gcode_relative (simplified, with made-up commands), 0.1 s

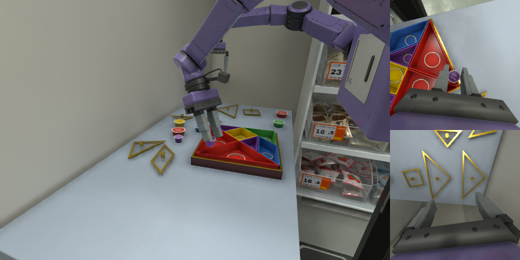R 621 -381 201, 0 0 -100, 96 27 0, 94. L 466 151 103, -42 23 -88, 48 88 1, 29. Base. Camera 320 675 355, 32 -86 -40, -93 -36 1

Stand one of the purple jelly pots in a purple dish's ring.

T2 G91 G1 X-16.3 Y-20.9 Z-0.4 A0.1 B0.0 C5.5 S26.9
